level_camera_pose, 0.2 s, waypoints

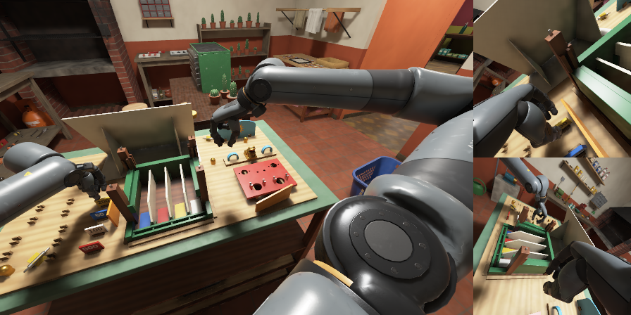R -34 310 450, -2 100 4, -96 -3 26, 13, tips 17 32 123, 25 62 125, 6 62 125, -13 41 66. L -458 468 386, 5 99 -12, 30 -13 -95, 22, tips 16 -28 123, 25 -66 125, 6 -66 124, -13 -40 67. Base. Head -39 40. Camera 554, 0 64 77, 100 0 0
R492577363498600504404497526013t500500500i500500500m500500500r500500500 L386617346505599488530487405022t500500500i500500500m500500500r500500500 B500500500 E500500

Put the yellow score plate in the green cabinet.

R492577363498600504404497526014 L385621347505599488532487406021i500501499
